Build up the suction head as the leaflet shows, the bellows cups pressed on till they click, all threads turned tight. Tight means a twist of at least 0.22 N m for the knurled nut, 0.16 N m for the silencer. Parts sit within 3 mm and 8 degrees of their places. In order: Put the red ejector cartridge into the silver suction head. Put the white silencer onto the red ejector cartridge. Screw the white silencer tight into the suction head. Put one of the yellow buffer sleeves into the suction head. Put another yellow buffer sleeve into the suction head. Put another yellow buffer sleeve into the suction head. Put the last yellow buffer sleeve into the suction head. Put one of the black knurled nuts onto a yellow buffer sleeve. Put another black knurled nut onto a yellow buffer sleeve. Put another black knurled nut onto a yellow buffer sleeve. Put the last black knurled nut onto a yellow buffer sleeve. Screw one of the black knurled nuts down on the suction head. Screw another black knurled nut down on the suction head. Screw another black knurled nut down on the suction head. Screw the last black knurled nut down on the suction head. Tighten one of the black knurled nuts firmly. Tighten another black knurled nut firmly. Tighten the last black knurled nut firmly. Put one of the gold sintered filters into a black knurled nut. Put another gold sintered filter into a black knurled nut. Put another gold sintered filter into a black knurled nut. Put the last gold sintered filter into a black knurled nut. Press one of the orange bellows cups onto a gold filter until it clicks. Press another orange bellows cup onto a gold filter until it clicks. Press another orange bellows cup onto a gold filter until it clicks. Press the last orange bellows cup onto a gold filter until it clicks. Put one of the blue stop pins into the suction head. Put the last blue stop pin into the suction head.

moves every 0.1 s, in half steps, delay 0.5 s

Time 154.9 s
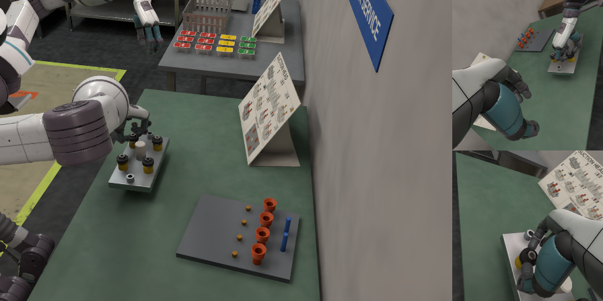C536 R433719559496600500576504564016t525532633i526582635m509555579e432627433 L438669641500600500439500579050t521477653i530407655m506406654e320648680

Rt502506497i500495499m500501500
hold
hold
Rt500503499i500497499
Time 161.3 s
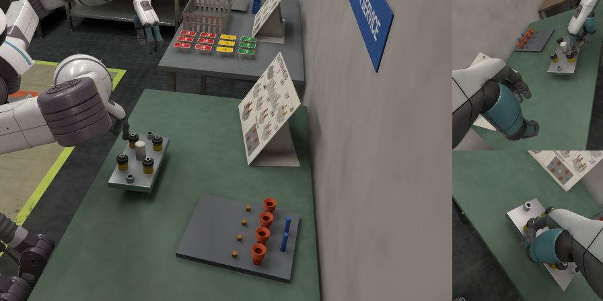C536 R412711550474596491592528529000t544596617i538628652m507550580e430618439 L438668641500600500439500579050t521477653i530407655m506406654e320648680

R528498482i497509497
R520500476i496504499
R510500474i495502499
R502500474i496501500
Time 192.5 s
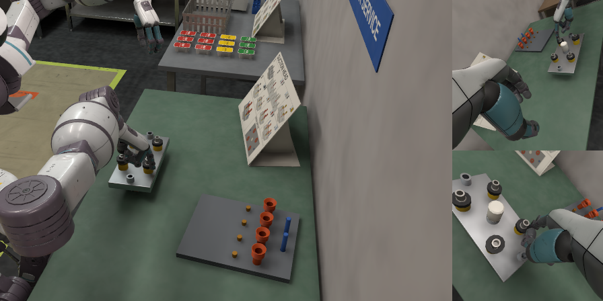C536 R435713512474596492592527528000t544596617i536643647m507550580e420646393 L438669641500600500439500579050t521477653i530407655m506406654e320648680

R504500490i505494501
R508498486i506495501
R508496484i505500500
R506486488i501505499
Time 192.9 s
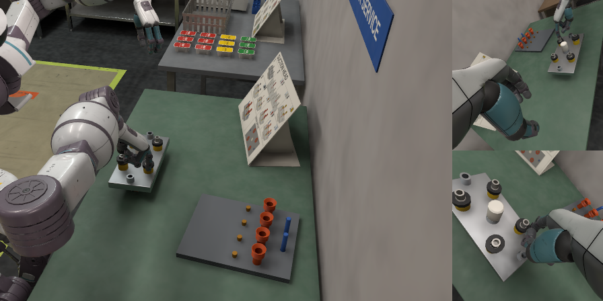C536 R435713512474596492592527527000t544596617i536632651m507550580e420646393 L438669641500600500439500579050t521477653i530407655m506406654e320648680

R504474492i498508498e490480490
R500456498i497507498e492468496
R496436502e492460498
R474436508e494458502
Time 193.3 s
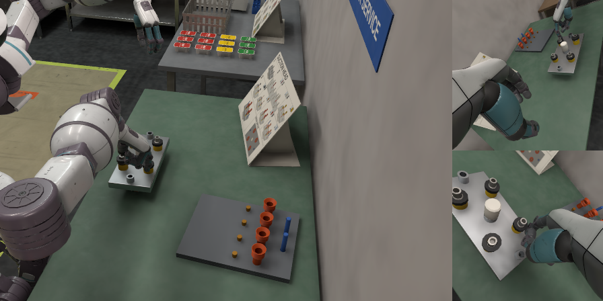C536 R436713510474596492592527528000t544596617i542627652m507550580e419646391 L438669641500600500439500579050t521477653i530407655m506406654e320648680

R440456516
R410482524
R398496528
R398506526e518480536
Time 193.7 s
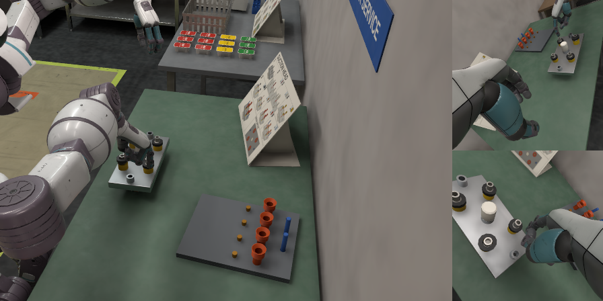C536 R436705508474596492592527529000t544596617i540636650m507550580e416641389 L438668641500600500439500579050t521477653i530407655m506406654e320648680

R404512526e520478540
R424526520
R452546512
R478556506
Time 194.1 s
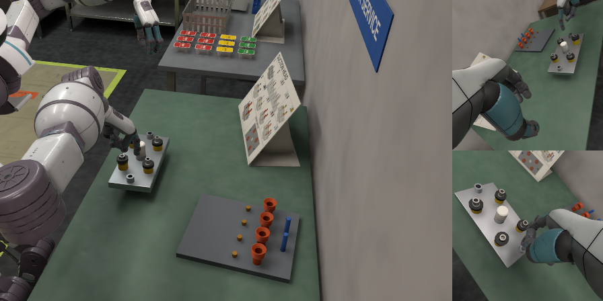C536 R424699511474596492592527529000t544596617i540636650m507550580e417636391 L438669641500600500439500579050t521477653i530407655m506406654e320648680

R494548502
R500530500
hold
R498504500
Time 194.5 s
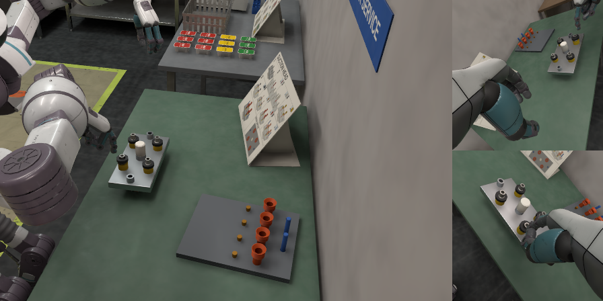C536 R406703516475596491592527529000t544596617i540636650m507550580e421633399 L438669641500600500439500579050t521477653i530407655m506406654e320648680

hold
R500500500
hold
hold
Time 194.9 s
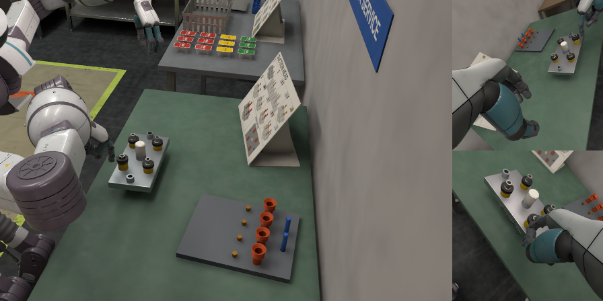C536 R405711516474596491592528529000t544596617i540636650m507550580e424639402 L438669641500600500439500579050t521477653i530407655m506406654e320648680

hold
hold
hold
R514500502
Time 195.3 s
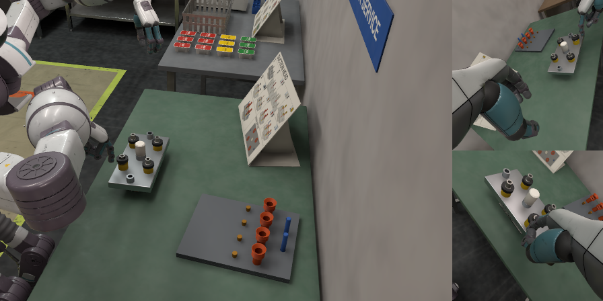C536 R404711516474596491592528529000t544596617i540636650m507550580e424639402 L438669641500600500439500579050t521477653i530407655m506406654e320648680

R526500508
R526500518e506496512
R518500526 Le498496500
R516502528i501506498
R520502526i501507498
R526502520i501510497
R532502512i500512497
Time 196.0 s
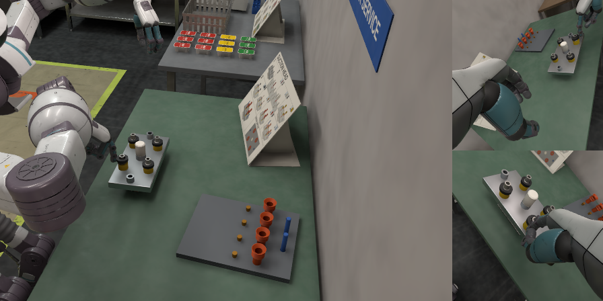C536 R407711517474596491592528529000t544596617i540634650m507550580e424639401 L438669641500600500439500579050t521477653i530407655m506406654e320648680

R534502500i498512496
R532502490i498513496
R528500480i497512495
R522500474i496509496
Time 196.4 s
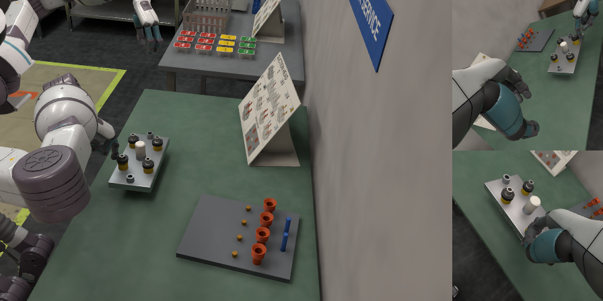C536 R410711522474596491591528530000t544596617i541625653m507550580e426638407 L437669641500600500439500579050t521477653i530407655m506406654e320648680

R512500472i494504498
R502502472i494503499
R492500474i497496502
R486500478i501492503
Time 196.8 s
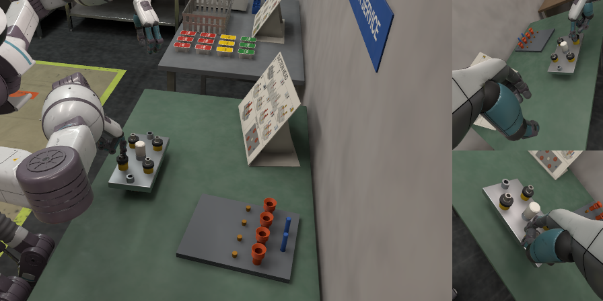C536 R415711523474596491591528531000t544596617i544639649m507550580e426640405 L438669641500600500439500579050t521477653i530407655m506406654e320648680

R480500484i502495502
R476502490i503493503
R472502500i503493503
R470502508i504491504
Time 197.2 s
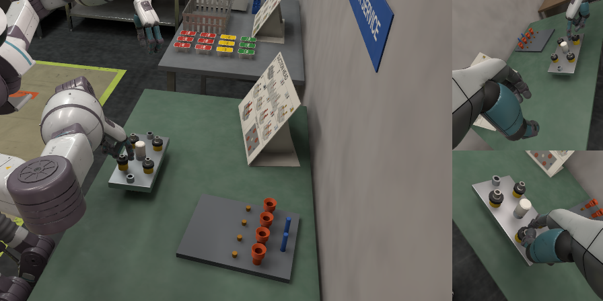C536 R417711518474596492592528529000t544596617i539645646m507550580e423641400 L438669641500600500439500579050t521477653i530407655m506406654e320648680

R470500518i504489504
R474500526i507488505e514490524
R482502534i510488504
R492502538i512491503
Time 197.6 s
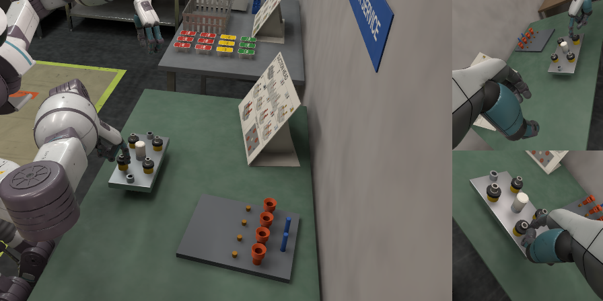C536 R414711514474596492592527528000t544596617i538645645m507550580e422641397 L438669641500600500439500579050t521477653i530407655m506406654e320648680

R506504538i511497501
R516502528502494502500i505502499
R522502518i504506498
R526500508i504508498
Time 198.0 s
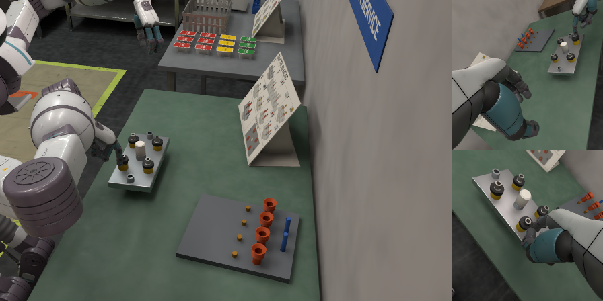C536 R410711515474596492593527525000t544596617i531636649m507550580e423639400 L438668640500600500439500579050t521477653i530407655m506406654e320648680

R526500502i501505499
R528500496i499507498
R526500486i497509498
R524500476i495510498
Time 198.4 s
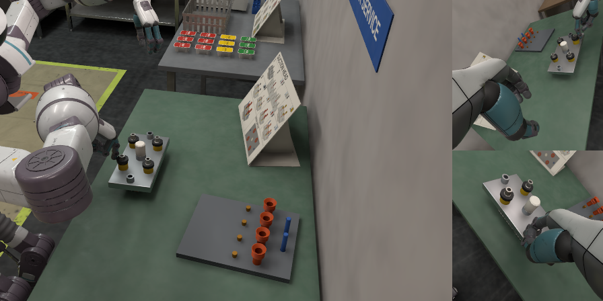C536 R410712522474596491592528528000t544596617i544623653m507550580e426639406 L438669641500600500439500579050t521477653i530407655m506406654e320648681

R514500470i493509497
R504502468i492505498
R492502470i493502499e484492476
R484500476i493499501e486490480
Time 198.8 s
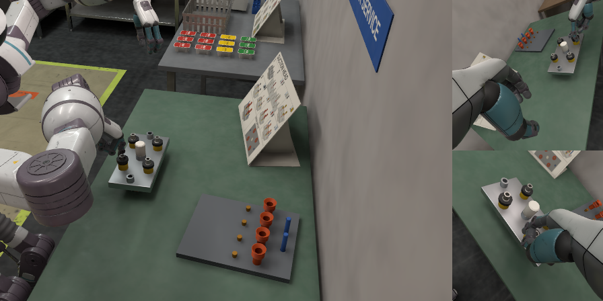C536 R414712523473596492591528530000t544596617i549627652m507550580e426641406 L437669641500600500439500579050t521477653i530407655m506406654e320648680

R478500484i493498501
R474500490i494494503
R472500498i497492504
R470502504i498492504
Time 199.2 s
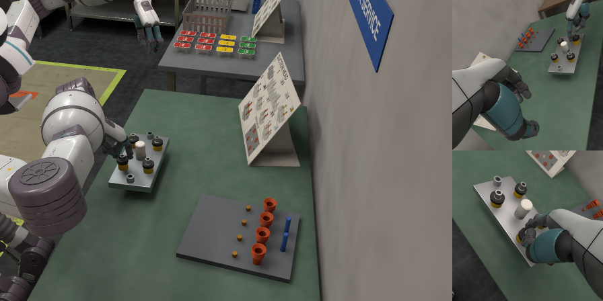C536 R418712519474596492591527530000t544596617i546644646m507550580e424642400 L438669641500600500439500579050t521477653i530407655m506406654e320648680

R474502514i501489505
R476502524i504488505
R484502530i507488505
R492502534i510491503
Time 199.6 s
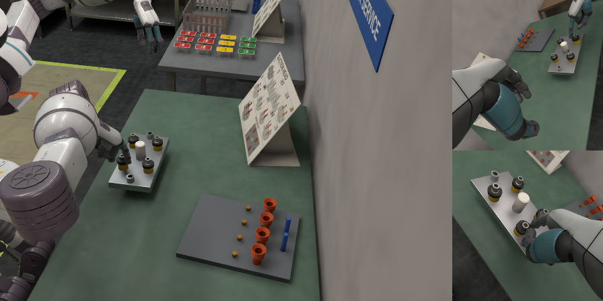C536 R414712515474596492592527529000t544596617i535647645m507550580e421640397 L438669641500600500439500579050t521477653i530407655m506406654e320648680

R502504536i513497501
R514504532i510501500
R524502522i508508498
R530500512i507511497
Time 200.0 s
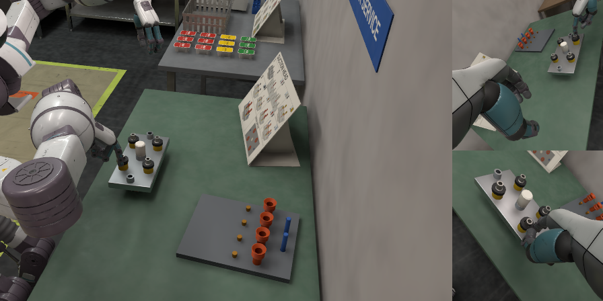C536 R410712516474596492593527527000t544596617i527638649m507550580e423640400 L438668640500600500439500579050t521477653i530407655m506406654e320648680

R530500502i505514496
R530502494i504513496e494498488
R528502484i501511496
R522500476i498509497
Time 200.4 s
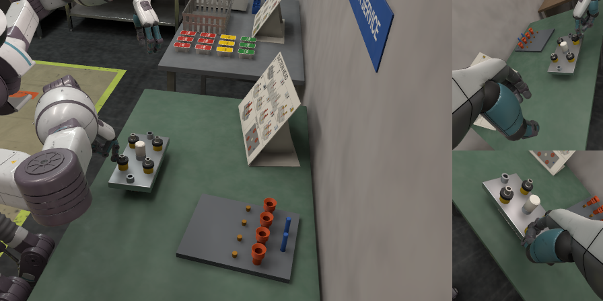C536 R409712522474596492592527528000t544596617i537621654m507550580e426640406 L437669641500600500439500579050t521477653i530407655m506406654e320648680

R512500472i495506498
R504500472i493502500
R494500472i493500501
R486502476i494499501
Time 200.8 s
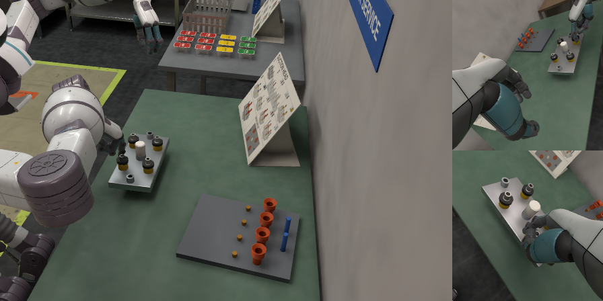C536 R415712523473596492591528530000t544596617i549632650m507550580e426641405 L438669641500600500439500579050t521477653i530407655m506406654e320648680

R478502482i493497502
R474502488i494496502
R470500496i496493503
R470500506i499491504
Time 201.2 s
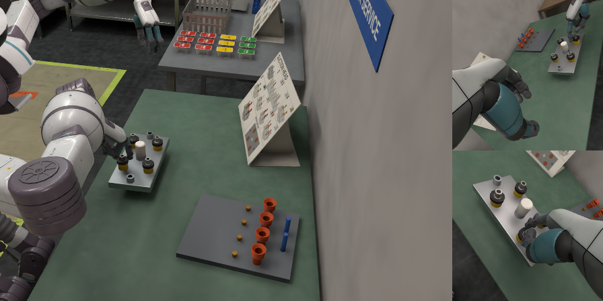C536 R417712519474596492591527530000t544596617i547643646m507550580e424641400 L438669641500600500439500579050t521477653i530407655m506406654e320648680

R472502516i502489505
R476502524i505487505e514488528
R484502530i508486505e514488532
R492502536i511487505e516496534 Le498500500
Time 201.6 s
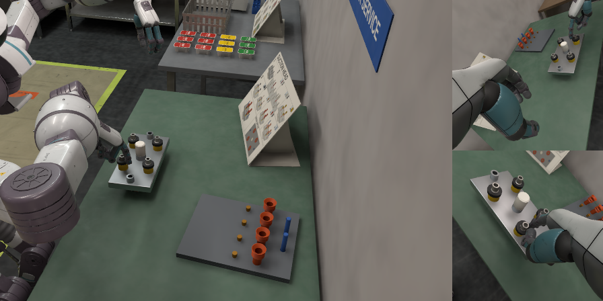C536 R414713515474596492592527528000t544596617i537648644m507550580e422642397 L438669641500600500439500579050t521477653i530407655m506406654e320648680

R500502538i513493503e516506530
R514500534i510500501
R522504522i507506499
R528500512i505510498
